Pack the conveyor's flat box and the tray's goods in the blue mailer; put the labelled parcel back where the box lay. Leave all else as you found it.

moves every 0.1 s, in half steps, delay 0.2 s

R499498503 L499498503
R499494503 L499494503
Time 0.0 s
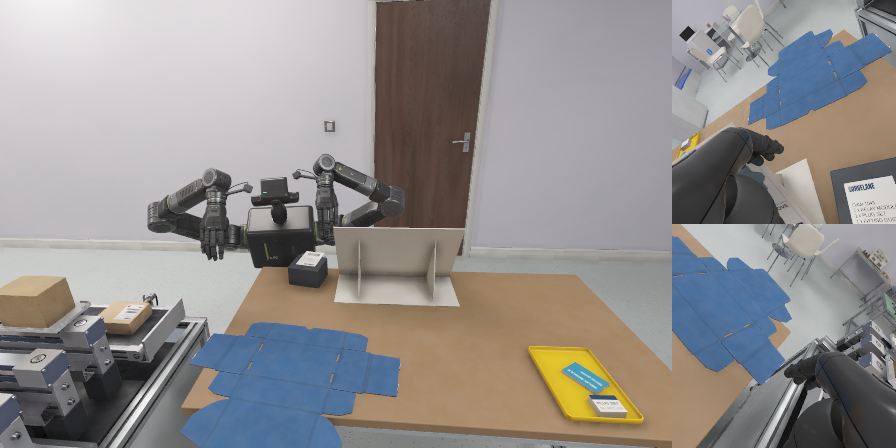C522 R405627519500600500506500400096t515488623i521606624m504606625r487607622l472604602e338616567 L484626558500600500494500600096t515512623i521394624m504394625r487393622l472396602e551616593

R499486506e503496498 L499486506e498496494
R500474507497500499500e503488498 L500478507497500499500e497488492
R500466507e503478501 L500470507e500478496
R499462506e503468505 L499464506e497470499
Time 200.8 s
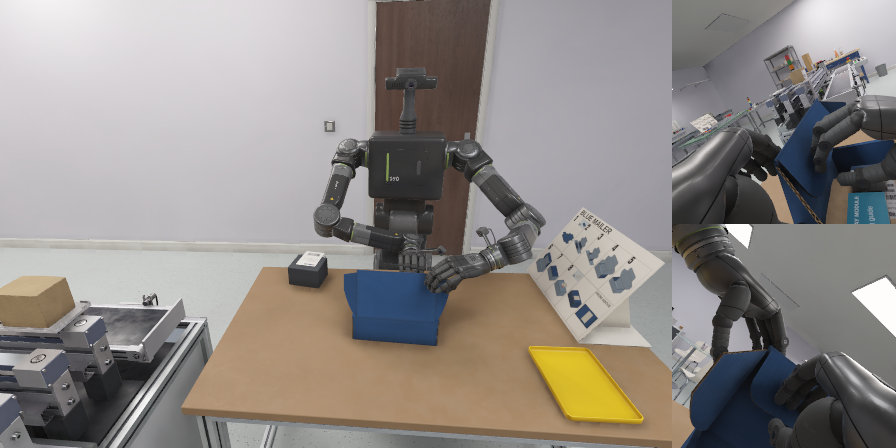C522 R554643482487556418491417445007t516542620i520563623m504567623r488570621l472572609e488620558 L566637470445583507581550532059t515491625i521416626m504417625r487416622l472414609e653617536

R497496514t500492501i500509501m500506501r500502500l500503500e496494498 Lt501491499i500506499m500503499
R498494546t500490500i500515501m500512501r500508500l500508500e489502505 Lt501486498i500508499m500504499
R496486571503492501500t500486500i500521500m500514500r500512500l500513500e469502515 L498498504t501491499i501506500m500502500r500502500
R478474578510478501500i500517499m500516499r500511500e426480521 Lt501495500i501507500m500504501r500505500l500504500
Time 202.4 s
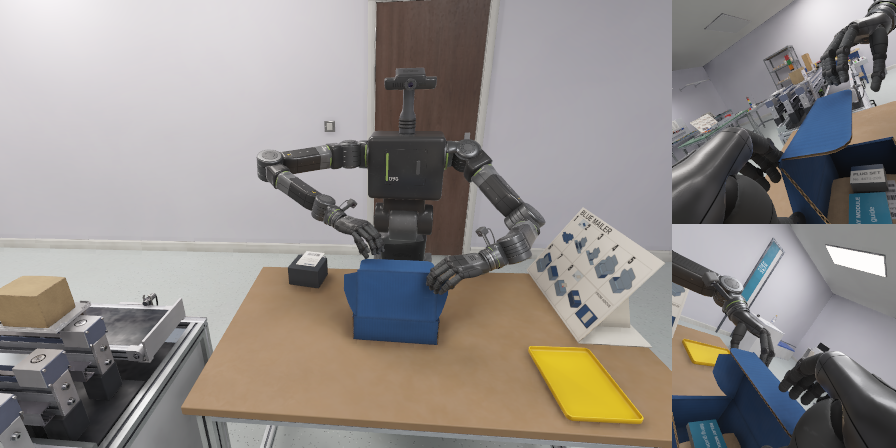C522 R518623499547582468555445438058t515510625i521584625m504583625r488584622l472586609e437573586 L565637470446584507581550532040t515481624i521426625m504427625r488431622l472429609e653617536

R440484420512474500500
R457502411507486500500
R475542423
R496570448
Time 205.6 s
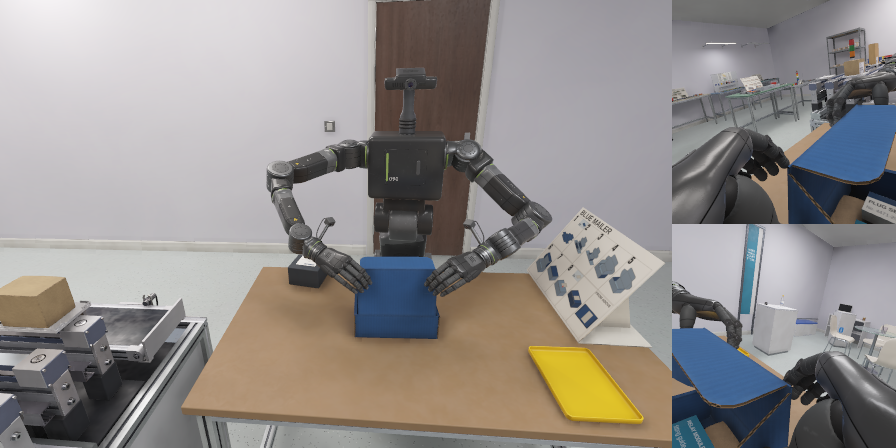C522 R513638480565575491536458417059t514510624i521584625m504583625r488584622l472586609e447584571 L564637474435575507556542571060t515492624i521417625m504417625r487416622l473415609e662618543

R507498500509516492500 L492498503512484507500t503497500
R504498502
hold
Rt504503500 Lt503497500
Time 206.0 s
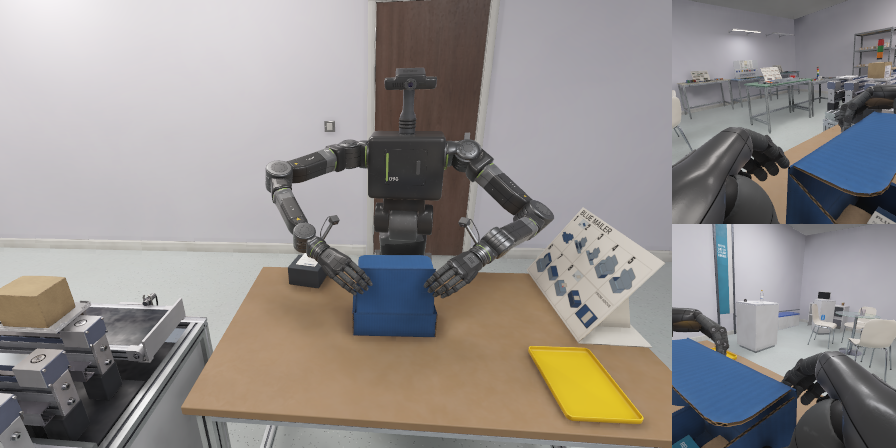C522 R514638480568572488524463410058t514510624i521584625m504583625r488584622l472586609e446584572 L563638474431572506546537580060t514491624i521417625m504417625r487416622l473415609e664618544

R502500511 L501500513498496501500t503497501
R508508538493498497500 L505510549494488502500t503497501
R512516564488496496500t503502500 L508518583489484505500t503497501e537534566
R510526565473494498500t502501500 L505524582475490506500
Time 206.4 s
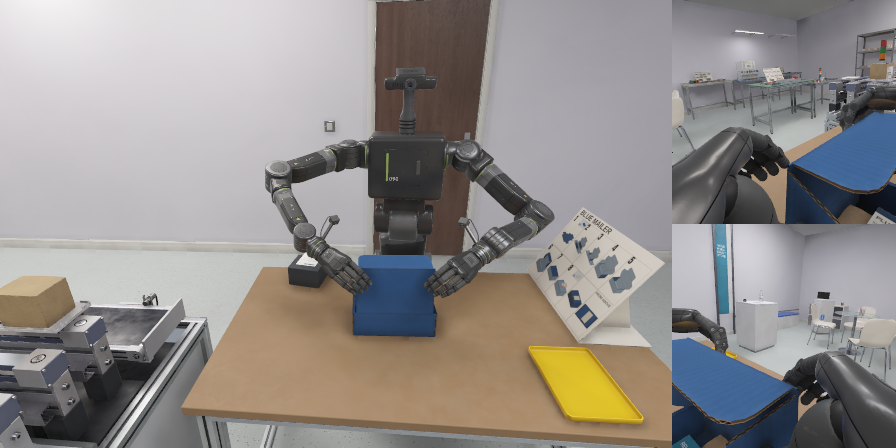C522 R514638481568572488524462411057t516511624i521584625m504583625r488584622l472586609e446584573 L563638475431572504544538581058t515489624i521417625m504417625r487416622l473414609e664618544

R505532549457494504500t501500500 L504530559457498504500
R494542535450492511500 L498538537448506497500t501500499
R485544524449490516500t499499500 L492542524447512491500t501501499
R485542517452488518500i500497500 L494540516450512489500t500501499
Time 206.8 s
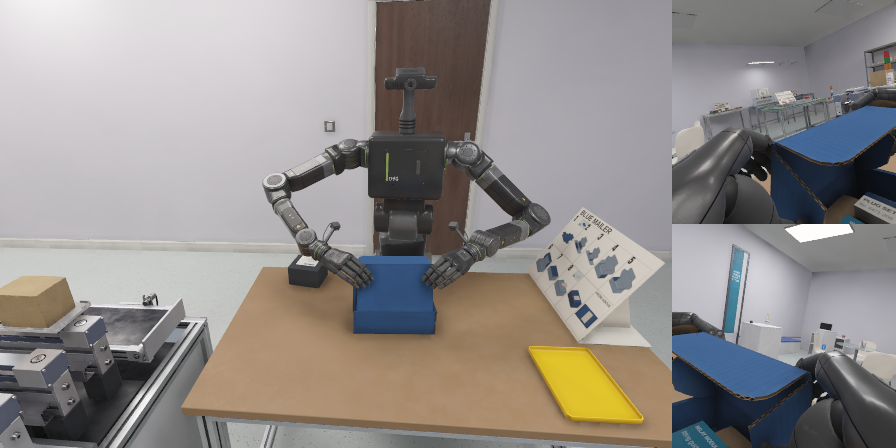C522 R515645494568568472531439427058t518512624i521586625m504583625r488584622l472586609e442603588 L564645490429568481540561568056t517488625i521416625m504417625r487416622l473414609e671627561

R491536513460488519500t498499500i500496500 L500534512456510487500t500501500
R498522508474492514500t498500501 L504520510472508489500
R500510504488498508500i500495501 Lt499500500i500502500
Ri500495501
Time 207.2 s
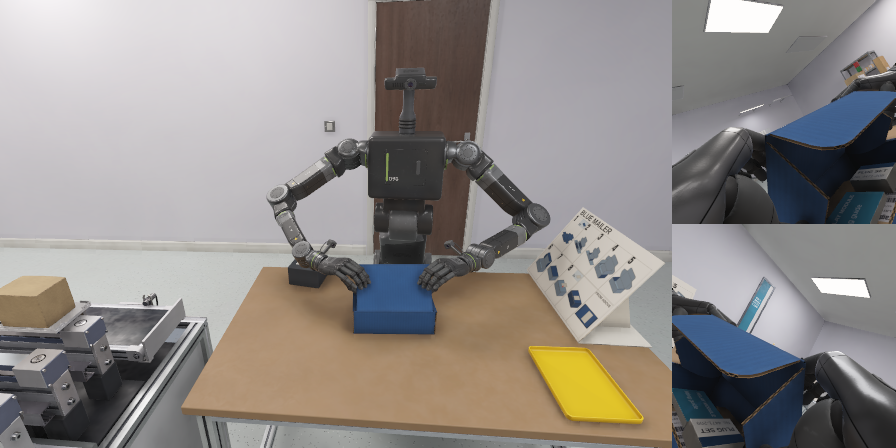C522 R513652496562566457544426449059t516510624i521585625m504583625r488584622l472586609e444613594 L564652492433566466551575543059t517490624i521415625m504417625r487416622l473414609e672626561

Rt499499500i500497500 Li500503500
Rt500503500m500499500r500495500l500495500 Lt499499500
Rt500508499i500495500m500498500
Rt501512499i500493500m500497500 L500500500i500503500
Rt501508499 L501502497
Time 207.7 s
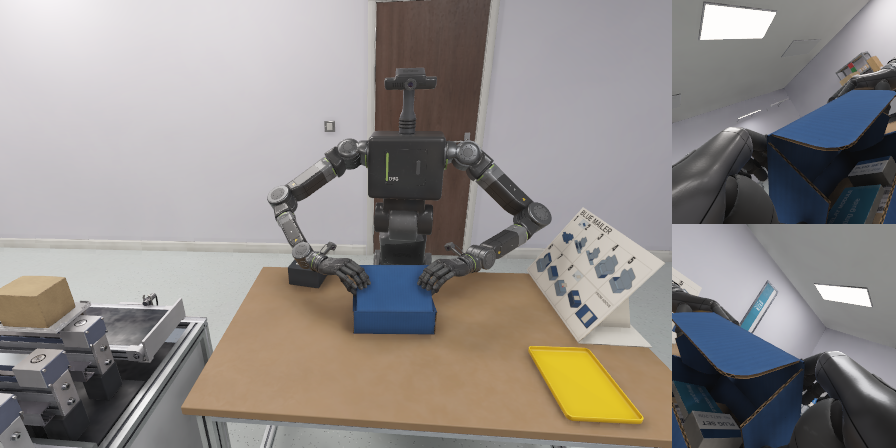C522 R513652496561566456545425450058t515511625i521585625m504583625r488581622l472582610e444613594 L564652492433566466551575543059t515490624i521416625m504417625r487416622l473414609e672625560

Rt501504500i500492500m500496500r500496500l500497500 Lt500499501
Rt501500500i500493500l500496500
Rt500499500i500494500m500498500
Rt500498500i500495500 Lt499500500
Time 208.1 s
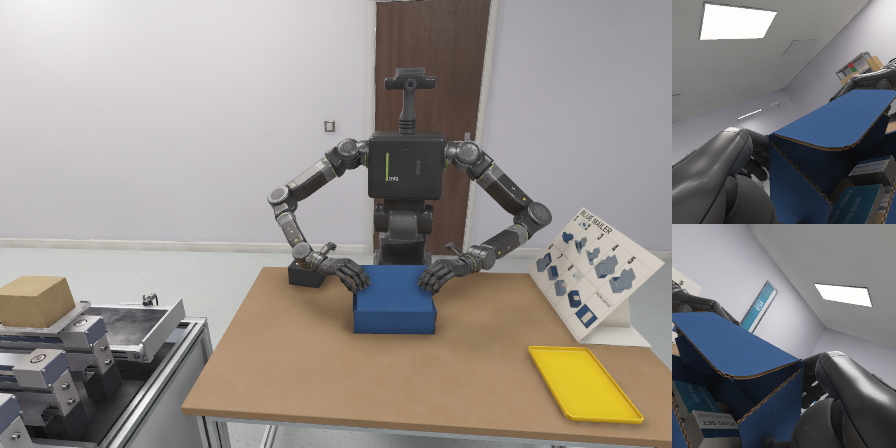C522 R513652496561566456545425450048t515518624i521584626m504579625r488577622l472579609e444613594 L564652492433566466551575543057t515489625i521417625m504417625r487416622l473414609e672625560

R494498502503500501500i500497500m500501500 Lt499501500
R473482506509506504500t500501500i500499500m500501500
R456466509517514508500t500501500i500501500r500501500l500501500 L500500500i500501500
R468466509522518512500t500499500i500503500m500502500r500503500l500503500
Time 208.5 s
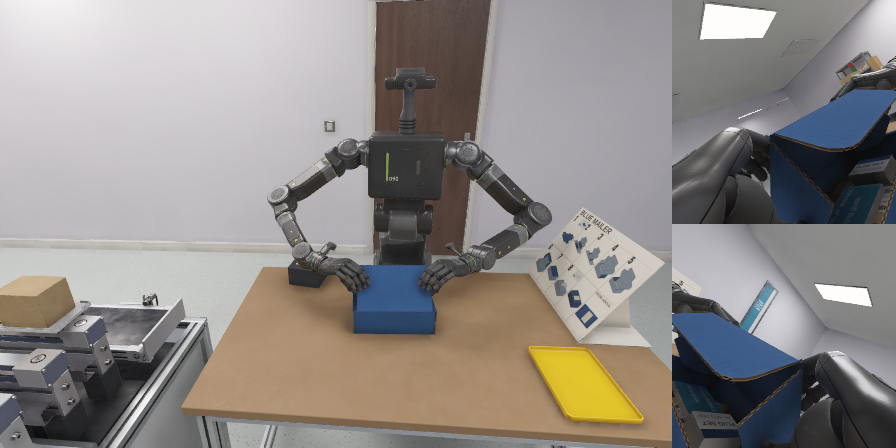C522 R513652496561566456545426450050t514516624i521583626m504578625r488575622l472577609e444613594 L564652492433566466551574543057t515489625i521418625m504417625r487416622l473414609e672625560

R491474508523518514500t500491500i500508500m500508500r500512500l500512500
R503476508523518514500t500490500m500508500l501509500 Lt500502499
R504474507525520513500i500503500m500506500
R504476507525520513500i500498500l500503499
